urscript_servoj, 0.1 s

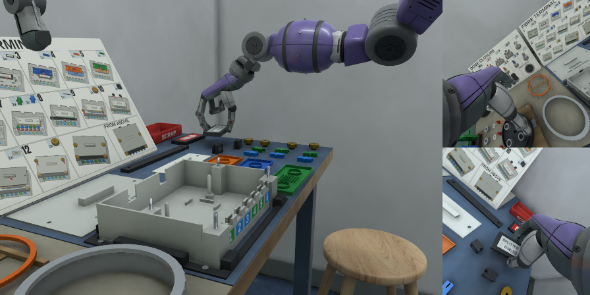R joints 44 32 -15 65 41 -54 -11, 577 -348 48, 0 -1 -100, 99 13 0, 41, tips 15 17 124, 24 72 126, 6 73 125, -10 41 60. L joints 64 91 -57 125 62 -55 43, 412 353 255, 0 0 -100, -100 0 0, 96, tips 15 12 123, 21 -106 124, 4 -106 125, -13 -107 122. Torso joints 510. Base. Camera 153 520 245, 41 -87 -25, -90 -43 -1
servoj([0.7717, 0.5601, -0.2700, 1.1291, 0.7209, -0.9442, -0.1875]) # right
rq_move(147) # right
set_thumb([0.015, 0.017, 0.124]) # right
set_index([0.024, 0.072, 0.126]) # right
set_middle([0.006, 0.073, 0.125]) # right
set_ring([-0.010, 0.041, 0.060]) # right
servoj([1.1215, 1.5875, -0.9951, 2.1794, 1.0797, -0.9526, 0.7569]) # left
rq_move(0) # left
set_thumb([0.015, 0.012, 0.123]) # left
set_index([0.021, -0.106, 0.124]) # left
set_middle([0.004, -0.106, 0.125]) # left
set_ring([-0.013, -0.107, 0.122]) # left
set_torso([0.510])
set_base([0.000, 0.000, 0.0000])

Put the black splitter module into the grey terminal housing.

servoj([0.6897, 0.5496, -0.2800, 1.3696, 0.6029, -1.0466, 0.0081]) # right
rq_move(186) # right
set_thumb([0.015, 0.028, 0.123]) # right
set_index([0.024, 0.066, 0.125]) # right
set_middle([0.006, 0.069, 0.124]) # right
set_ring([-0.010, 0.041, 0.058]) # right
set_base([0.000, 0.000, -0.0001])
